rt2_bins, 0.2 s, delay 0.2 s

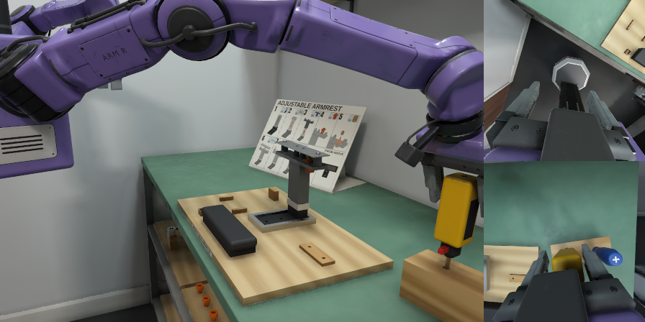R 546 -708 186, 40 -4 -91, -11 -99 0, 66. L 320 139 339, 0 0 -100, 0 -100 0, 94. Base. Camera -57 -896 380, 62 74 -24, 77 -64 0

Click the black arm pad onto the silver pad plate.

0 118 153 143 130 136 151 76 128 128 128 128 128 128 0 128 128 128
